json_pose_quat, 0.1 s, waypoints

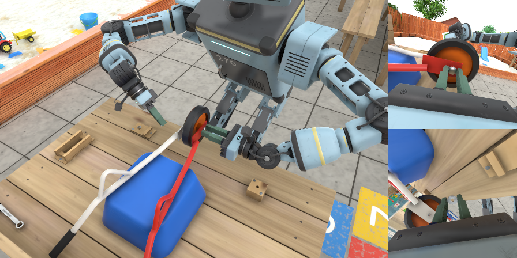R 492 -63 93, -10 69 -72, -39 -69 -61, 23. L 459 114 133, 16 -99 0, -99 -16 1, 20. Base. Camera 972 479 758, -55 -45 -70, -63 77 0
{"right": {"position": [0.492, -0.063, 0.093], "rotation": [0.354, -0.913, 0.165, 0.119], "gripper": 0.023}, "left": {"position": [0.459, 0.114, 0.133], "rotation": [0.462, 0.540, -0.456, 0.536], "gripper": 0.020}, "base": [0.000, 0.000, 0.000]}

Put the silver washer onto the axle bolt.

{"right": {"position": [0.489, -0.042, 0.105], "rotation": [0.445, -0.846, 0.222, 0.193], "gripper": 0.021}, "left": {"position": [0.459, 0.114, 0.134], "rotation": [0.460, 0.538, -0.456, 0.539], "gripper": 0.016}}
